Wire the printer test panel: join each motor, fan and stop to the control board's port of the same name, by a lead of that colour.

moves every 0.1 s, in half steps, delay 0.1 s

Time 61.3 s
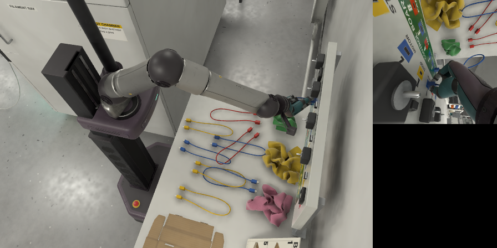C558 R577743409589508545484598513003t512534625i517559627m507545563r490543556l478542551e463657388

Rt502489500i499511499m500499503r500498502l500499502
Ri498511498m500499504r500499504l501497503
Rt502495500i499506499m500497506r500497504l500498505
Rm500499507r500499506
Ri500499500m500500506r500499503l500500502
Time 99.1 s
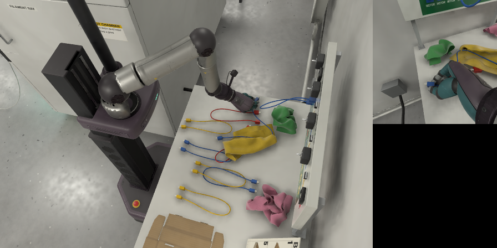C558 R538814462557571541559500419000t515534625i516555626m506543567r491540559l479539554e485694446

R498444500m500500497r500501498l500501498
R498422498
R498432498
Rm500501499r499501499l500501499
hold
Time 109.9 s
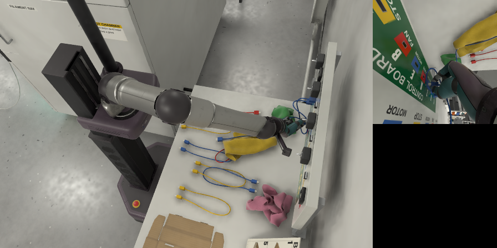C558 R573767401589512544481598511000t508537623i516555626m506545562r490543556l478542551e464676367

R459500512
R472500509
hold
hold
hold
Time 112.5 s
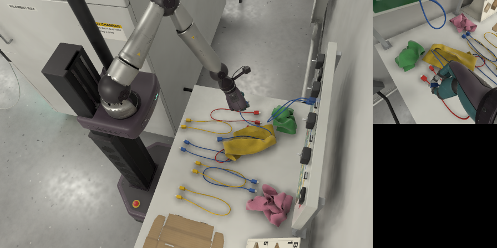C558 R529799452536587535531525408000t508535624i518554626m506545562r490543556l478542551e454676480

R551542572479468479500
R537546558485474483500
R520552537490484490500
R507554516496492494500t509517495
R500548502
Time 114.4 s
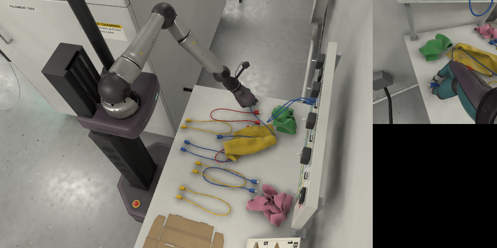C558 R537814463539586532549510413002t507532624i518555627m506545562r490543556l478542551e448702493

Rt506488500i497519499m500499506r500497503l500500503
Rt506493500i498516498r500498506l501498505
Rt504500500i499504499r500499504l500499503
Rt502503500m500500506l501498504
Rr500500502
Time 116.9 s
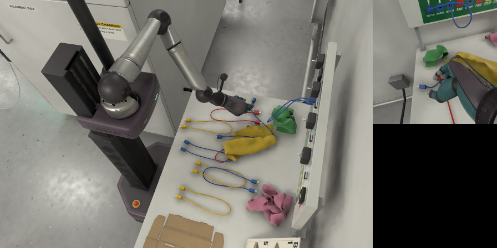C558 R530807457549571551573500431018t514523624i515570625m507544574r490540566l479539559e442714497

R536522538500484500500
R519526523500490500500
R508528510
R500526500
R498520498
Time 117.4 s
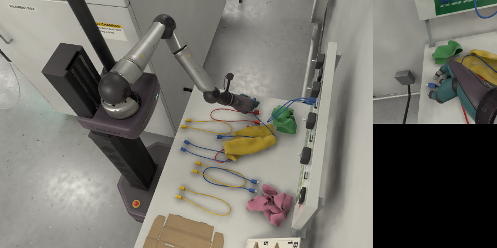C558 R535813462544571555578500437019t514523624i515570625m507544574r490540566l479539559e445718495

R498512498
hold
R498500500
hold
hold
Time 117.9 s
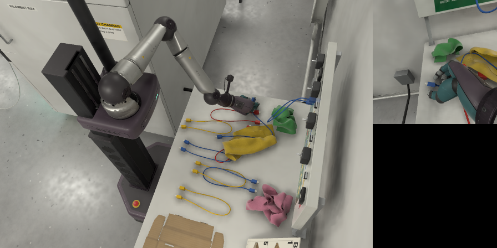C558 R535815462545571555578500437019t514523624i515570625m507544574r490540566l479539559e445720495

hold
Rt500506500i500495500
hold
Ri500495500
Rt500504500i500495500
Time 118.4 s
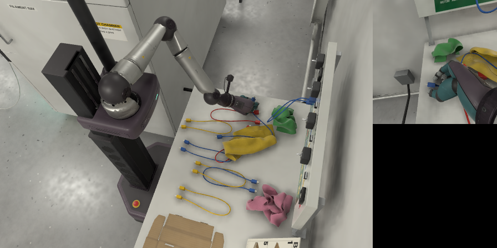C558 R535815462545571555578500437011t515528624i515565626m507544574r490540566l479539559e445720495

Rt501504500i501495500
Rt501504500i501494500
Rt500504500i501494500
Rt500504500i501495500
Rt500502500i500497500
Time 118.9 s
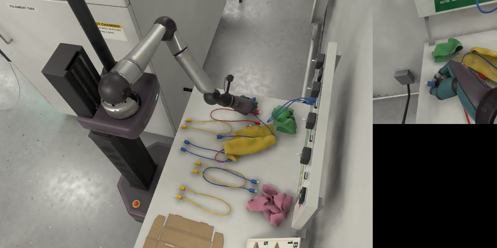C558 R535815462545571555578500437003t515533625i516559626m507544574r490540566l479539559e445720495

Rt500507498i501491497m500500499
Rt501516495i502483494m500500497r500500497l500501498
Rt502523491i504477490l501500497
Rm500500497r500500497l501500497
Rm500500497r500500497l501500498
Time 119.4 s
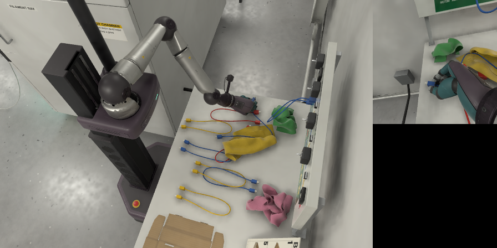C558 R535815462545571555578500437000t515535624i517556626m507544571r490540563l479539556e445720495

Rt502521492m500500497r500500497l500500498
Rm500500497r500500497l500500498
R498494498
R498480498m500500497r500501497l500501498e494490504
R498462498
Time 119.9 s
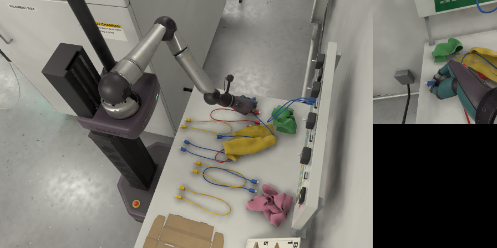C558 R535814462545571555578500437000t515535624i518556626m507544567r490540559l479539554e445719495

R498434500m500500497l500501498
R498424500m500500497r499501498
R498442498
hold
R498492498m500501500r500502499l500501499
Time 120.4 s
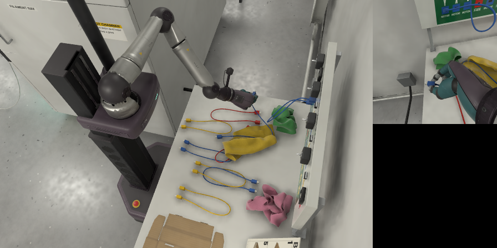C558 R535802462545571555577500437000t515535624i518556626m507544563r490542556l479540552e445708495

hold
hold
R491484484504510510500e506464492
R482472465505522522500
R471468441509538532500
R461476426512546541500
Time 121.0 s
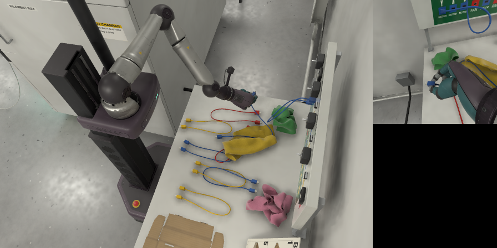C558 R532799457543574552569510429000t515535624i518556626m507545563r490543556l478541551e448697492

R456488418516552543500
R454494416520554543500
R458496416522554539500
R464494416524556535500
R472490417529556531500
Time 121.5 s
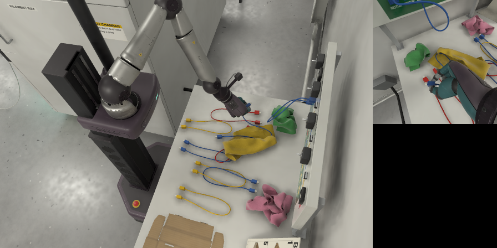C558 R523798439540579547529537412000t515535624i518556626m507545563r490543556l478541551e462671467

R476486419531558527500
R484480419535558522500
R489476421537558518500
R497468422542556512500
R503462424546554506500
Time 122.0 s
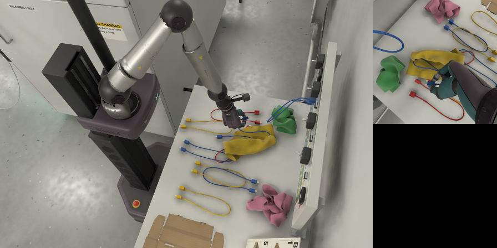C558 R521795424547574547488559420000t515535624i518556626m507545563r490543556l478541551e469657428

R513452427548552498500
R521446431550550492500
R533442435551546484500
R543440440553542480500
R556440448555538474500
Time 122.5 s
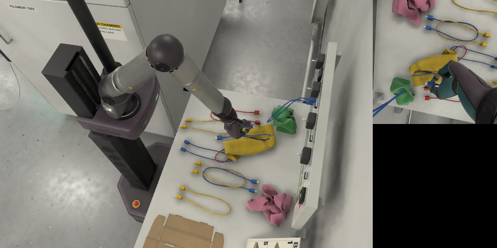C558 R526784409568554549466583455000t515535624i518556626m507545563r490543556l478541551e459654386

R570440455557534471500
R586442468558528467500
R601446480558524465500
R618456501545518470500
R627468522533512477500e530608455
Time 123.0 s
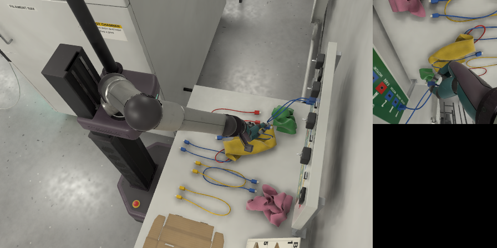C558 R544770401587518546480598500000t515535624i518556626m507545563r490543556l478541551e446675352

R622484545517506487500e566570507
R603496559e578544536
R583504564e578522552
R563504559e566512553
R538502540e544506538
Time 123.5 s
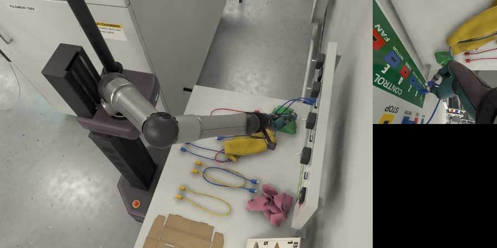C558 R567767411590506544488599511000t515535624i518556626m507545563r490543556l478541551e460684358

R517500521e521502521
Re508502506
hold
hold
hold
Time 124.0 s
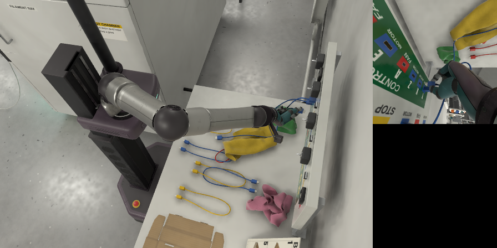C558 R571767414590506544488599510000t515535624i518556626m507545563r490543556l478541551e462684361

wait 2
R508498494500492500500
R520498491498484502500
R525498487498484502500
R522498491
R514498495
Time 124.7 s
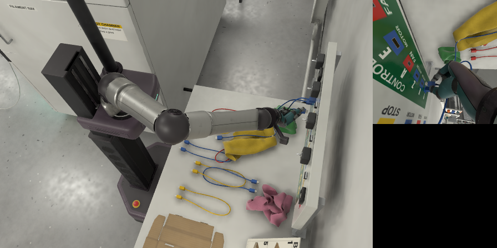C558 R575768413586507551486599509000t515535624i518556626m507545563r490543556l478541551e463689359

R510498496
R506498496
hold
hold
hold
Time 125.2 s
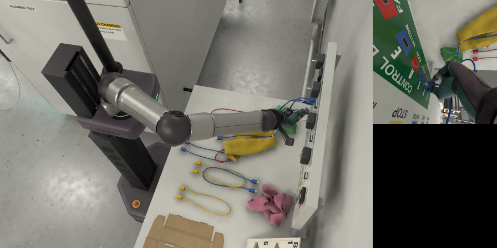C558 R576768413586507551486599509000t514536624i518556626m507545563r490543556l478541551e464690359

hold
R502496500496500504500
R502494502494500510500
R502492500491500512500
R502492498492502510500
R502496496496502502500
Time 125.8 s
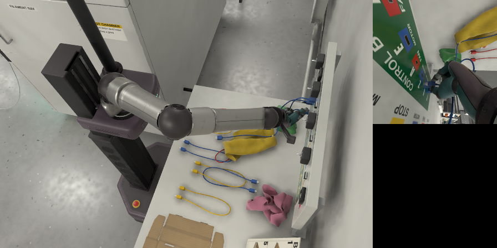C558 R576767413585514551481598505000t514536624i518557626m507545563r490543556l478541551e466685364

R502498494504502494500
R502502494511500484500
R502502496515500481500
R504502498515500483500
R504498500513502489500
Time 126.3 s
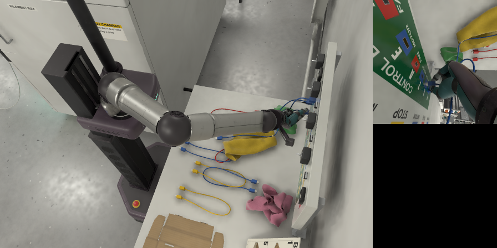C558 R577768413586504551489599511000t513536624i518557626m507545563r490543556l478541551e463693357

R504494500504502500500
R504490500496500508500
R504490498492500510500
R504492496492500508500
hold
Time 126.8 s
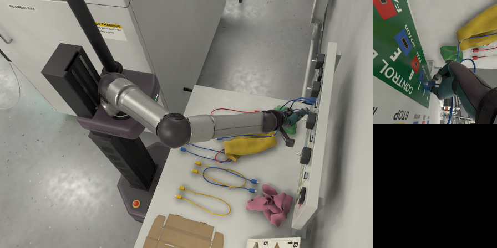C558 R577767413586508551485598510000t514536624i518557626m507545563r490543556l478541551e464690359

hold
hold
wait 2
R494496500498502496500
R486498503
R474498507498502496500
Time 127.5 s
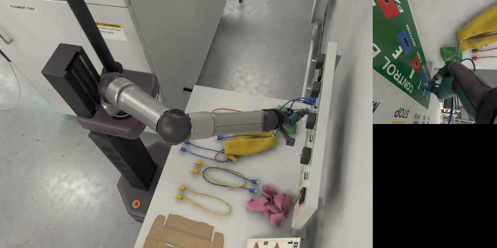C558 R576767413586508551486599509000t514536624i518557626m507545563r490543556l478541551e464689360

R466498510
R472498509
R484500505
hold
hold
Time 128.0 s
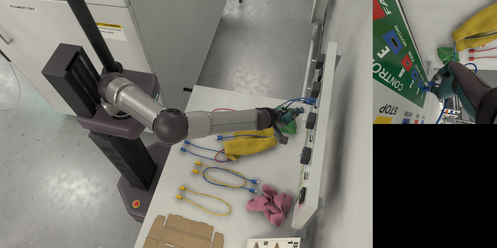C558 R572767414586507550486599509000t514536624i518557626m507545563r490543556l478541551e462687359

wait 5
R496498502
hold
hold
R498498500
hold
R504496498504500502500
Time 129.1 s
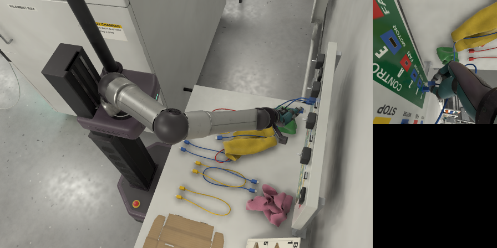C558 R572767414586508550486599509000t514536624i518557626m507545563r490543556l478541551e462686359

R512496497510502508500
R518496495512502511500
R520496495
R516496495504500504500
R514496497
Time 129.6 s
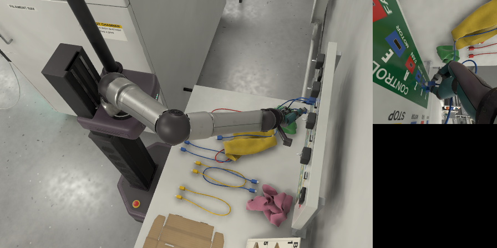C558 R575767413586509550481597514000t514536624i518557626m507545563r490543556l478541551e464689360

R510498496
hold
hold
hold
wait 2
R500496500496500504500
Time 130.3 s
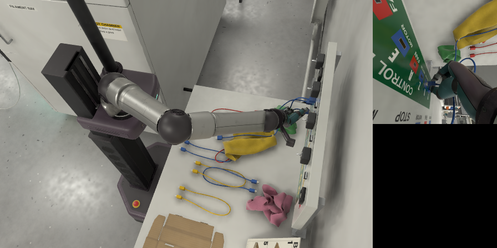C558 R577767413586510550481597514000t514536624i518557626m507545563r490543556l478541551e464689360

R502494502494500510500
R502492500491500512500
R502492498492500510500
R502496496496500504500
R502498496504500494500
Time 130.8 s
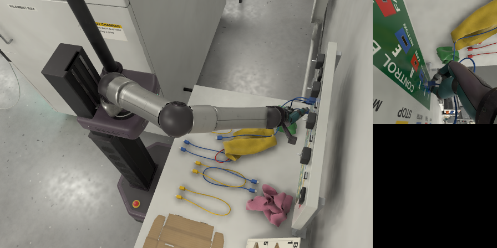C558 R577767413585517550475596510000t514536624i518557626m507545563r490543556l478541551e467684365

R500502494511502486500
R502504496515502481500
R502502498515502483500
R504498500513500487500
R504494500504500498500
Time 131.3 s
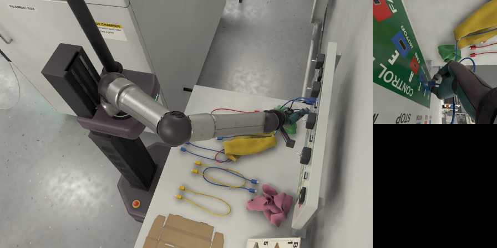C558 R577767413586505550484597518000t513536624i518557626m507545563r490543556l478541551e463694357

R504492500496500510500
R504490498491500512500
R504492498492500508500
R502494496
hold
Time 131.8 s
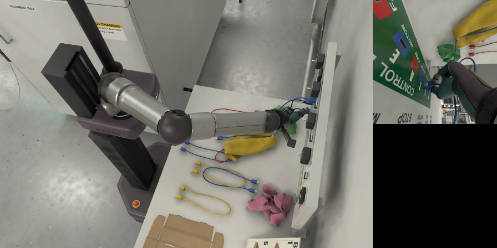C558 R577767413586510551479597515000t513537624i518557626m507545563r490543556l478541551e465689361

hold
hold
hold
R506494496500500504500
R510492496502500508500
R512490495
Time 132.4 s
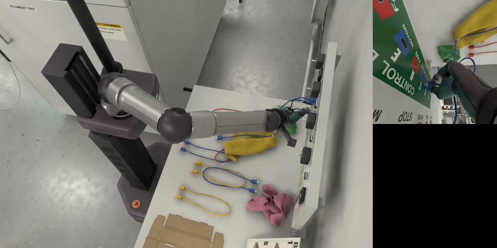C558 R577767413585512551477596515000t513537623i518557626m507545563r490543556l478541551e466688362

R514492493502502504500
R516492493
R516492493500502502500
R514492493
hold
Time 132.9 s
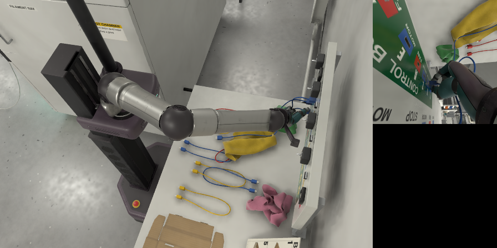C558 R578767412585515551473595516000t511539623i517559626m507545563r490543556l478541551e467688363

R506494496498502494500
R500496498498502492500
R498498500
hold
hold
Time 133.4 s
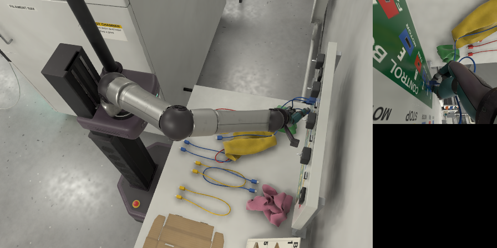C558 R578767412585513551476596516000t512539623i518559626m507545563r490543556l478541551e466688362

hold
R500496498t505515495i502478491r500499501l500500501
R498496500t504504499i500490496m500499505r500499502l501498502
R496496500t504492501i499504499m500498508r500499505l501498505
Rt503488501i498509499m500500506r500498506l501498507
R490498502t503488501i498509499m500500503l500499507
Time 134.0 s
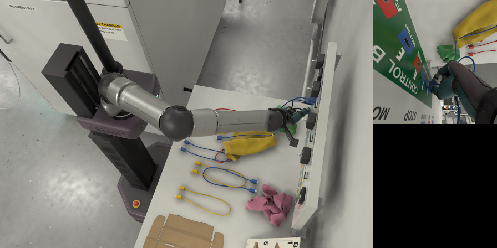C558 R578766412585513550476596516009t515530624i516564625m507544570r490541562l479539557e466688362

R484498503t500493501m500500502r500500503l500500505
R484498503t500498500i499502500m500500502r500500502
Rm500500502r500500502l501500500
Rt500501500m499500502
Ri500499500r500499501l500500499
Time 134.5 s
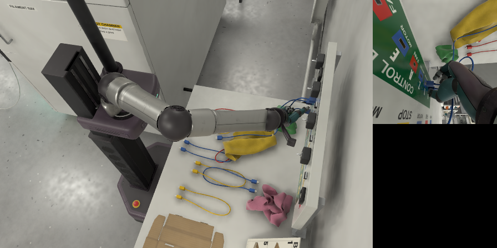C558 R576766413585513550476596516015t515526624i515568625m506543573r490541565l479539560e465687362

Rm500500502r500499501
Rm500500501
R498498502498500498500
R498500502493502488500
R500502502485504477500
R500502500481504471500
R502502500479504471500
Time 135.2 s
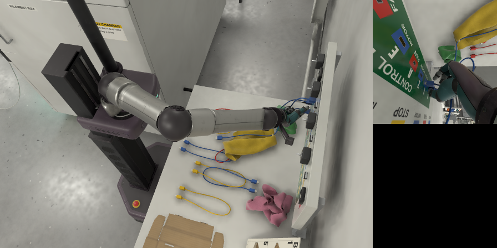C558 R577767413587506548489599508014t515526624i515568625m506543574r490540566l478539559e465687362

R500502500483504475500
R500500502487504479500
hold
R498498500496502494500
hold
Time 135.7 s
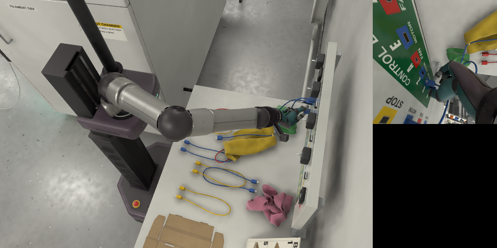C558 R577767413589500546500600500014t515526624i515568625m506543574r490540566l478539559e465687362

hold
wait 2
Rt500505500i500496500
hold
Rt500505500i500496500
Rt500504500i500496500
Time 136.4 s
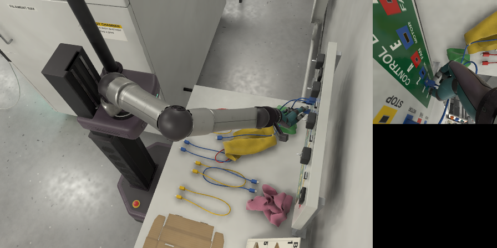C558 R577767413589500546500600500007t515531624i515564625m506543574r490540566l478539559e465687362

Rt500504500i501496500
Rt500504500i501495500
Rt499504500i500495500
Rt500504500i500497500
Rt500503499i500497499
